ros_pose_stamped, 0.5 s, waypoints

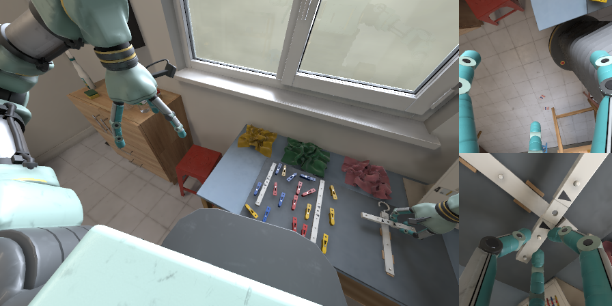R 442 -567 54, 2 2 -100, 100 -6 1, 27, tips 0 -15 149, 19 15 148, -20 15 147. L 339 298 419, 0 0 -100, 0 -100 0, 142, tips 0 82 147, 71 -41 147, -71 -41 147. Base. Camera 99 21 678, 62 18 -76, 28 -96 0
right_pose: {position: {x: 0.4415, y: -0.5673, z: 0.0536}, orientation: {x: -0.727, y: -0.687, z: -0.011, w: 0.001}}
right_gripper: {position: 0.0270}
right_thumb: {thumb_x: 0.0000, thumb_y: -0.0151, thumb_z: 0.1487}
right_index: {index_x: 0.0193, index_y: 0.0153, index_z: 0.1476}
right_middle: {middle_x: -0.0195, middle_y: 0.0154, middle_z: 0.1472}
left_pose: {position: {x: 0.3394, y: 0.2983, z: 0.4191}, orientation: {x: 1.000, y: 0.000, z: 0.000, w: 0.000}}
left_gripper: {position: 0.1421}
left_thumb: {thumb_x: 0.0000, thumb_y: 0.0820, thumb_z: 0.1466}
left_index: {index_x: 0.0711, index_y: -0.0410, index_z: 0.1465}
left_middle: {middle_x: -0.0711, middle_y: -0.0410, middle_z: 0.1465}
base: {forward: 0.0000, left: 0.0000, turn_left: 0.000}

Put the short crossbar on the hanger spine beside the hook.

right_pose: {position: {x: 0.4434, y: -0.5815, z: 0.0418}, orientation: {x: -0.776, y: -0.631, z: -0.009, w: -0.003}}
right_gripper: {position: 0.0121}
right_thumb: {thumb_x: 0.0000, thumb_y: 0.0015, thumb_z: 0.1408}
right_index: {index_x: 0.0151, index_y: 0.0038, index_z: 0.1443}
right_middle: {middle_x: -0.0166, middle_y: 0.0048, middle_z: 0.1451}
left_pose: {position: {x: 0.3395, y: 0.2985, z: 0.4191}, orientation: {x: 1.000, y: 0.000, z: 0.000, w: 0.001}}
base: {forward: 0.0000, left: -0.0001, turn_left: 0.000}
